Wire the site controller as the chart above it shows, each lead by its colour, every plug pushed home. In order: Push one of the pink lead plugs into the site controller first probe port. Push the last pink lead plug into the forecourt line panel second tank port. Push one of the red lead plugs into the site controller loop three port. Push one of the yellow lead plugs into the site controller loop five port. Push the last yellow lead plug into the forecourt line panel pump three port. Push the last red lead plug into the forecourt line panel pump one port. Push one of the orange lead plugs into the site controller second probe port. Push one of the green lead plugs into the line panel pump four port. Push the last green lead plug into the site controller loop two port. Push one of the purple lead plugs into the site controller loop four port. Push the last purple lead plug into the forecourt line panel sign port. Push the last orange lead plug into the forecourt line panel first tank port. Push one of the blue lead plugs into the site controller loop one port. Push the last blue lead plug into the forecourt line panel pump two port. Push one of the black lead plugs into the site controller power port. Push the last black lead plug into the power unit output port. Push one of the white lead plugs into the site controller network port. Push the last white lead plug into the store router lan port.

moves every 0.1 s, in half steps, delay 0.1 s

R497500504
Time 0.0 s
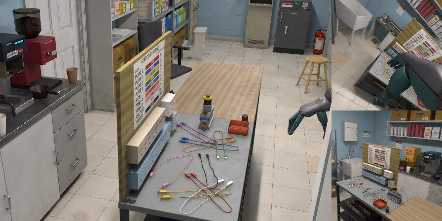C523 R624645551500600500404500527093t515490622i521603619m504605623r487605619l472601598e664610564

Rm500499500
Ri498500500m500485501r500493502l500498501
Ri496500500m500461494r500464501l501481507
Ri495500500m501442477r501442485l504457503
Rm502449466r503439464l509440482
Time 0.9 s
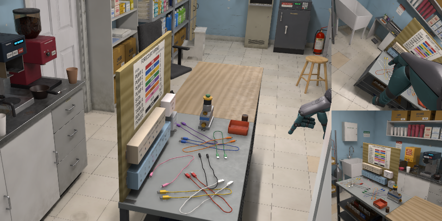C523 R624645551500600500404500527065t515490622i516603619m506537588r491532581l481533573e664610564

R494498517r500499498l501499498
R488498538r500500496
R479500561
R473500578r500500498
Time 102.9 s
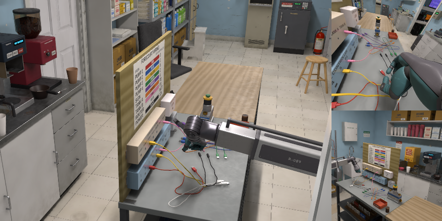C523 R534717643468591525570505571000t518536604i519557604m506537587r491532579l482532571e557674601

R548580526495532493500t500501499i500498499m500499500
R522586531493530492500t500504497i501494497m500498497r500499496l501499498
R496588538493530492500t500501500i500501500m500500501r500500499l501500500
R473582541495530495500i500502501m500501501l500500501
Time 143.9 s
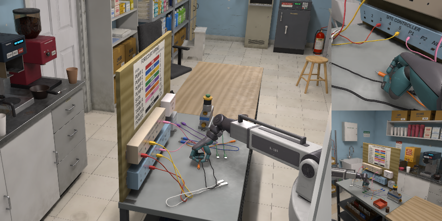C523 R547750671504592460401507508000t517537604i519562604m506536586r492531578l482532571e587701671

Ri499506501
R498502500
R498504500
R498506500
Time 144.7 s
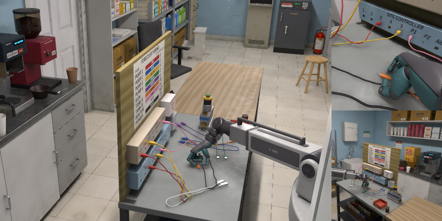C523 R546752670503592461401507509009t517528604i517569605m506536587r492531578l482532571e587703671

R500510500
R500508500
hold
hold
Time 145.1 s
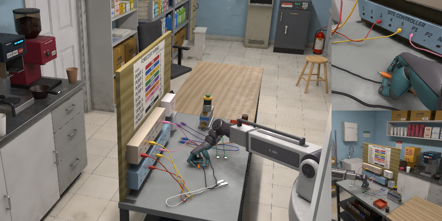C523 R546754670503592460401507509009t517528604i518569605m506536587r492531578l482532571e587704671

Ri500499500
Ri500498501
Rt500501500
Ri500498501
R498504500
R498506500500504500500t500502499i500498499r500500499l500500499
R500510500500508500500t501506498i501495498m500499497r500499496l501500497
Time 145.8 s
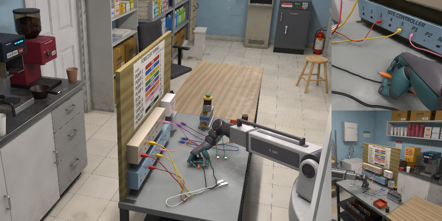C523 R546754670503592461401507509007t517529604i518566605m506536586r492531578l482532571e587704670

R500510500t501511496i502489495m500498496l501499496
R498510500t501517493i503485491m500498496r500499496l502499496
Rt501517493i503485491m500498496r500499496l502499496
R498508500t501516494m500498496r500499496l502500496
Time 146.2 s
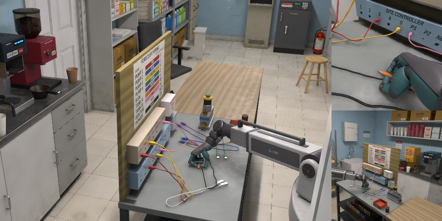C523 R546755670501592461401507512000t519535601i519558601m506534582r492530574l483531566e588705670

Rt501516492m500499496r500499496l501500496
Rt501517491i503487493m500499496r500499496l501499496
R496510499t501518490i503486492m500499496r500499496l500499496
R496508499i503485492m500499496r500499496
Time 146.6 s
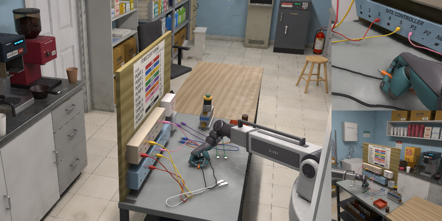C523 R547755670501592461401507512000t519537603i519557601m506533577r492529570l484531561e587705670

R496502499t501518489i503485491m501499496r500499496l500500498
R498494498
R507488495t501519488i503484490m500500497r500500497l501501498
R520482494
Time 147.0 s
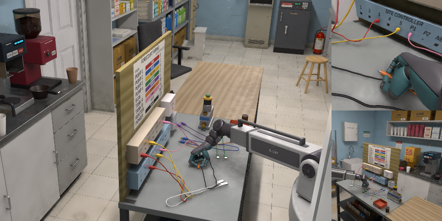C523 R547754670502592461401507512000t519537604i520557602m507531573r492528566l483530558e588703669

R528474492
R528468492t502520486i503484488m500501498r499501498
R520464494
R509462498
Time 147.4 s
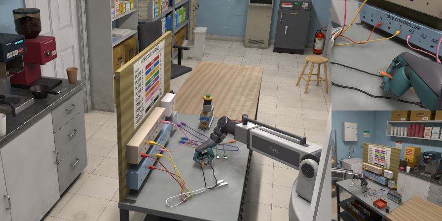C523 R553748669501592461401506512000t518537605i520556603m507532571r492529565l484531556e594698667

R502476500
R500492500
hold
hold
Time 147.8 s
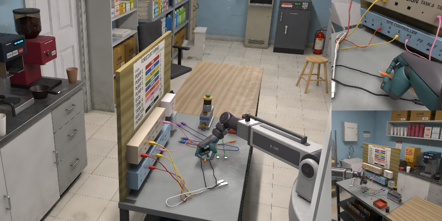C523 R554743668501592461401507512000t518537605i520556603m507533570r492529564l483531556e594695667

R500498500498516500500
R502494500496532499500
R504492499498536502500
R504490501498536502500
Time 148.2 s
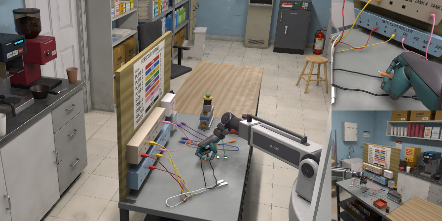C523 R554742668495591459404507527000t518537605i520556603m507533570r492529564l483531556e598694662

R500484510498536502500
R496480520498536502500
R492476529498536502500
R488470536498536502500
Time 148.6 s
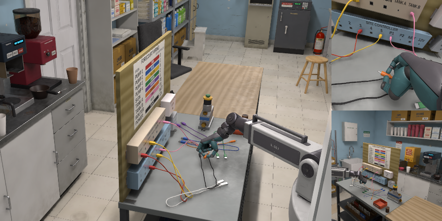C523 R554738671483590460415507553000t518537605i520556603m507533570r492529564l483531556e601691658

R486466538498536502500
R488462536498536502500
R491456535499536504500
R491452535499536504500
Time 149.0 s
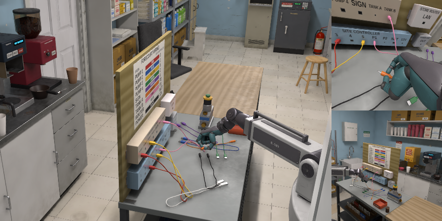C523 R551730680471589465433507574000t518537605i520556603m507533570r492529564l483531556e600684658

R489446530499536504500
R485442523500536502500
R477444512500536502500
R467450503499536504500
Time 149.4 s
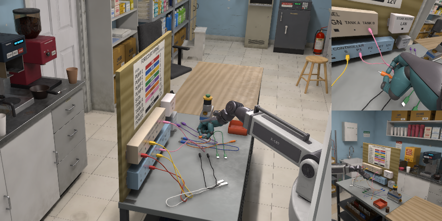C523 R548717686460588474455507589000t518537605i520556603m507533570r492529564l483531556e596675655

R460466496499536504500
R457480491499536504500
R458486485499536504500
R461490484499536504500
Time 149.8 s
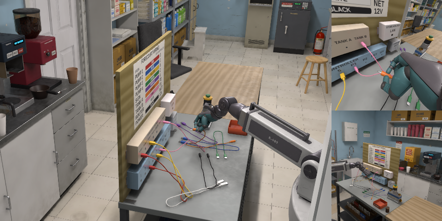C523 R539710685452586485481506598000t518537605i520556603m507533570r492529564l483531556e587671646

R454496486501536504500
R442506492501536504500
R431528506499536504500
R425552517500534502500
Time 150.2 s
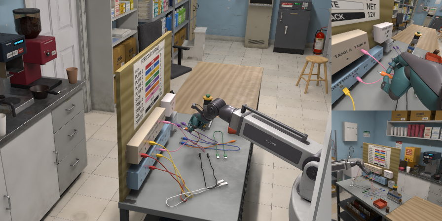C523 R528711684447585499509506599000t518537605i520556603m507533570r492529564l483531556e572673640

R430570520502524502500
R442582523502516502500
R459586528
R475582533
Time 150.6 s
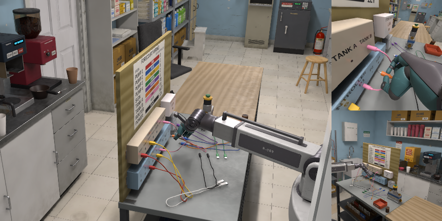C523 R514727689447584509525506597000t518537605i520556603m507533570r492529564l483531556e556687643

R485566532
R490546527
R495524515
R499510506
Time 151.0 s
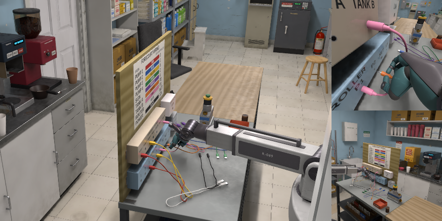C523 R511740695447584509525506597000t518537605i520556603m507533570r492529564l483531556e554696648

R500502502
hold
hold
R495498503497502493500
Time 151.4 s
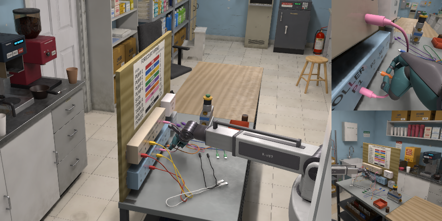C523 R511740695447584509525506597000t517537605i520556603m507533570r492529564l483531556e554696648

R493496505496502489500
R493496505495502487500
R495496505495502487500
R493498505498502491500
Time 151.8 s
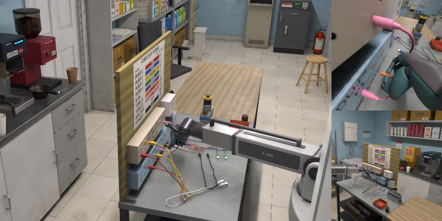C523 R510739696455589506527507596000t517537605i520556603m507533570r492529564l483531556e549693651

R491500502
R491500502
R491500502
R493500503
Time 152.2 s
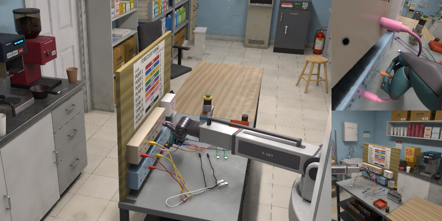C523 R509739696456590507528507596000t517537605i520556603m507533570r492529564l483531556e546693651

R496500501
hold
R498500502
hold
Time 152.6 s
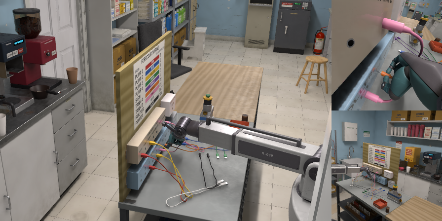C523 R508739697456590507528506596000t517537605i520556603m507533570r492529564l483531556e546693651

R498500502
hold
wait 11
R494500501500502502500
R489498502501502506500
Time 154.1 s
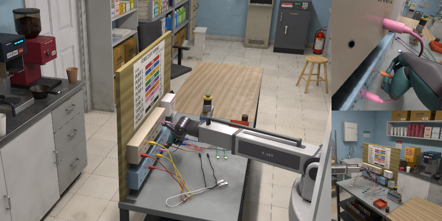C523 R508739697455589507528507596000t517537605i520556603m507533570r492529564l483531556e546693651

R485498503502504509500
R485500503504506511500
R485502503505506513500
R483502503505506513500
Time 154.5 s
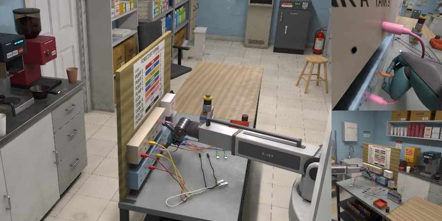C523 R506739697449585511531507595000t515538604i520557603m507533570r492529564l483531556e546695650

R479504502503506513500
R481504502503506513500
hold
R485502501502500502500
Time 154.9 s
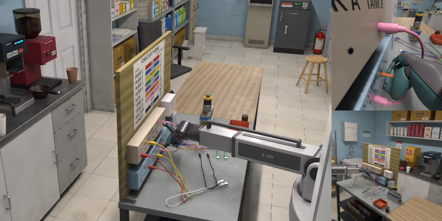C523 R504739697442580515535507594000t514538604i519557603m507533570r492529564l483531556e546697649

hold
hold
R493502503500494500500l500500501
R498502502500490500500t506513492i502489492m500500504r500500502l501500503
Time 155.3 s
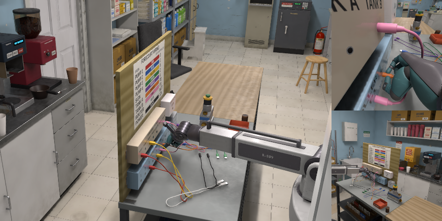C523 R504739697441580515533507594000t514538604i520557603m507533570r492529564l483531556e547697649

R500502500500492500500t504501498i500501499m500501511r500501507l500500505
Rt503491500i498510501m499503511r500500509l500500511
Rt501491499i498512502m499504512r499502510l499501511
Rt501489501i498511503
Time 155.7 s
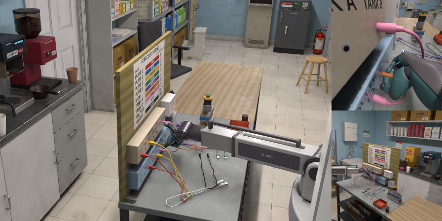C523 R504739697441580513530507595004t517532603i518565604m506535582r492529574l483531566e549697649

Rt501495501i499504501m500501505l500502505
Rr500501502
Rt500500501i500499500l500501502
R502498500i500499500
R517480495t499500500m500501501l500500501
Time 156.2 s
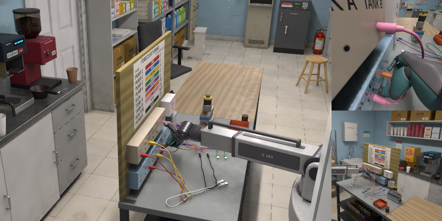C523 R504739697441580513530507595011t518527604i517569605m506536586r491531579l482532570e549697649

R537458491500498500500
R550436488500486498500r500500499
R558426488500472498500
R575438483500466498500t501500500
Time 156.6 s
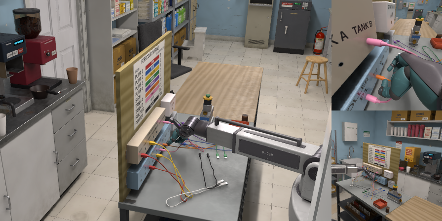C523 R513728695441580508523506597011t517527604i518569605m506537587r491532579l482532570e561686648

R590456480501464496500
R594470481501464496500
R589478484500462498500
R564484489500462498500
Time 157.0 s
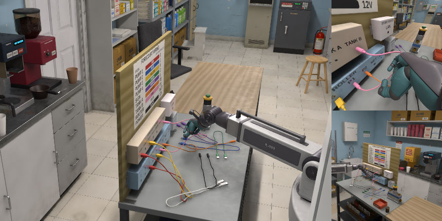C523 R533718690442581493495506600011t518527604i518569605m506537587r491532579l482532570e586679648

R531486496501464496500
R489492504501468496500
R460498508501476496500
R466500505500488498500
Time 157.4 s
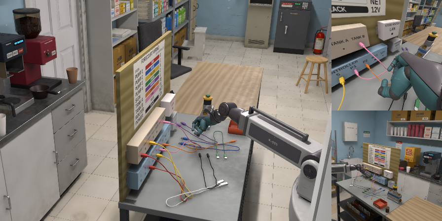C523 R537716689448583480471505595011t518527604i518569605m506537587r491532579l482532570e588677655

R487500501500496500500
hold
hold
B499500500
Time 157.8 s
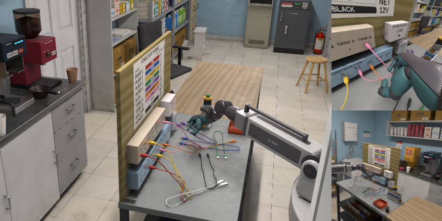C523 R534716689449583478467505594011t518527604i518569605m506537587r491532579l482532570e587677656

B493496500
B480489500
B467483500
B458478500
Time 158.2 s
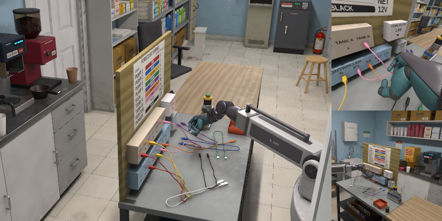C523 R540716691449583478467505594011t518527604i518569605m506537587r491532579l482532570e596677658

R504498501 B454475500
B453475500
B457478500
B466483500
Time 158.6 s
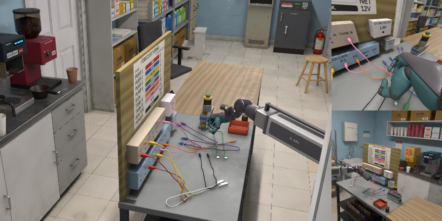C523 R563716696449583478467505594011t518527604i518569605m506537587r491532579l482532570e619677663

B479489500
hold
hold
hold
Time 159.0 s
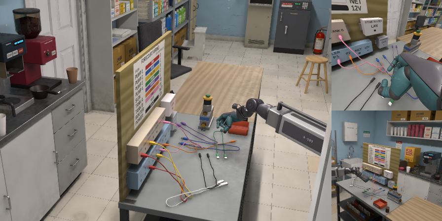C523 R571716698449583478467505594011t518527604i518569605m506537587r491532579l482532570e624677664

hold
hold
hold
hold
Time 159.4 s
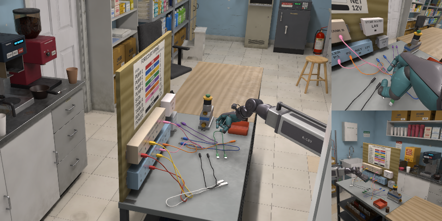C523 R571716697449583478467505594011t518527604i518569605m506537587r491532579l482532570e624677664

R505514505500484498500
R514526511502468498500
R517528516502464498500
R516528513501464496500
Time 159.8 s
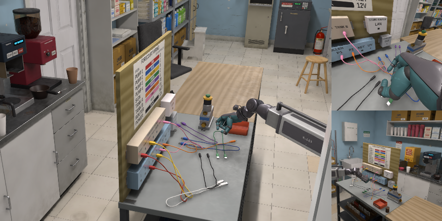C523 R574719698453584471453504588011t518527604i518569605m506537587r491532579l482532570e628680671

R516530512501462496500
R516530512502462498500
R516530513502464498500
R516530513502464498500
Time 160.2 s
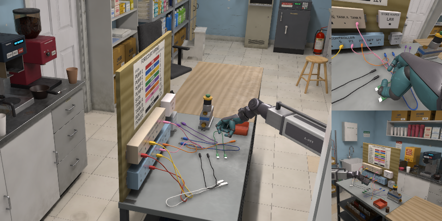C523 R578726701465585461430504571011t518527604i518569605m506537587r491532579l482532570e630685683

R514528511502464498500
R516530512502462498500
R516530512502462498500
R516528512504464499500
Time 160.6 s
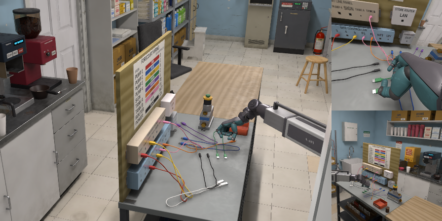C523 R582733703478586454413503549011t518527604i518569605m506537587r491532579l482532570e631690695

R514528509504464499500
R514530509502464498500
R511532506502464498500
R508534502502464498500
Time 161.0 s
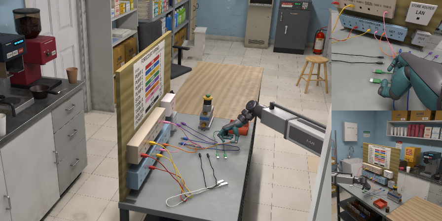C523 R586739705491587452403502523011t518527604i518569605m506537587r491532579l482532570e629696704

R503536495502474498500
R496534489502486498500
R496524489500492500500
R497512493
